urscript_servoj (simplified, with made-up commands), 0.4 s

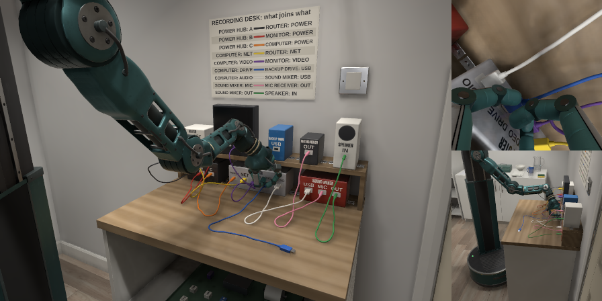R joints -57 38 60 -40 -65 -109, 462 460 38, 17 21 -96, -98 8 -16, 14, tips 0 -17 139, -10 -6 120, -15 9 139. Torso joints 660. Base. Camera 261 -478 430, 8 96 -26, 100 -8 -2
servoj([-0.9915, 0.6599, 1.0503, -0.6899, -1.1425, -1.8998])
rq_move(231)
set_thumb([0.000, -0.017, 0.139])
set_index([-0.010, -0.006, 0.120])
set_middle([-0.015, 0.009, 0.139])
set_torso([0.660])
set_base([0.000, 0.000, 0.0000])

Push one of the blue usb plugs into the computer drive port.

servoj([-0.9929, 0.6916, 0.9984, -0.6950, -1.1203, -1.8805])
rq_move(255)
set_thumb([0.000, 0.008, 0.117])
set_index([-0.010, -0.006, 0.121])
set_middle([0.016, -0.009, 0.106])
set_base([0.000, 0.000, 0.0001])
